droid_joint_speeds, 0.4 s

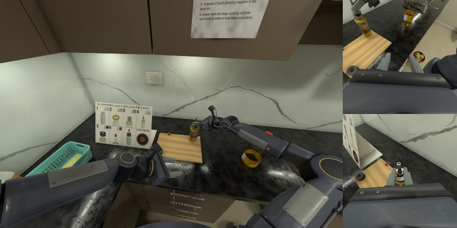R joints 55 50 76 96 120 -28 -10, 621 -188 191, 67 52 -53, 62 -79 0, 18. L joints -13 1 16 136 61 20 84, 316 -32 210, 29 -76 -58, -93 -37 2, 52. Torso joints 510. Base. Camera 60 -4 679, 80 -3 -59, -4 -100 0

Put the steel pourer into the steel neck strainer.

[0.00, 0.03, -0.04, 0.02, -0.03, 0.04, 0.00, 0.88, 0.00, 0.00, 0.00, 0.00, 0.00, 0.00, 0.00, 0.52, 0.000, 0.000, 0.000, 0.000]
